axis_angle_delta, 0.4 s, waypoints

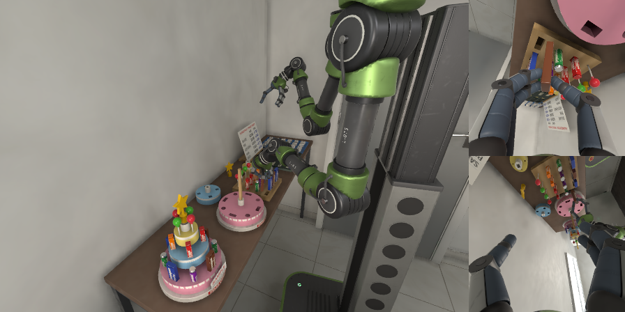R 409 -439 1262, 31 53 -79, -87 50 0, 100, tips 0 -59 146, 12 58 147, -12 58 147. L 381 -145 964, 10 -49 -87, 98 21 -1, 9, tips 0 13 145, 12 -14 146, -12 -14 146. Base. Camera 172 773 1514, 32 -85 -42, -94 -34 -5

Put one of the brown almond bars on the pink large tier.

right position: 0.0 0.0 0.0; gripper: 10.0; thumb: 0.0 -0.1 0.0; index: 0.0 0.0 0.0; middle: 0.0 0.0 0.0
left position: 2.6 2.5 1.5; rotation: 0.01 -0.01 1.00 32.2; gripper: 0.0; thumb: 0.0 -0.9 -0.4; index: 0.0 0.6 -0.3; middle: 0.0 0.6 -0.2
base: 0.0 0.0 0.0
